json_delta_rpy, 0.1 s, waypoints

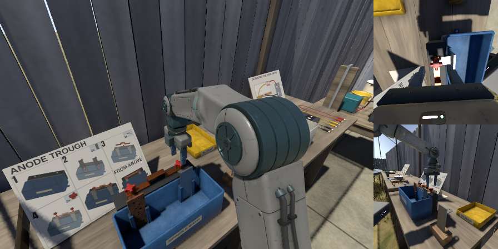R 515 222 191, -1 -1 -100, -77 -64 1, 56. Base. Camera 13 156 657, 84 6 -53, 7 -100 0

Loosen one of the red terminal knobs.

{"arm": {"position": {"x": -0.9, "y": -0.9, "z": -15.1}}, "base": {"forward": 0.3, "left": 0.0, "turn_left": -0.1}}
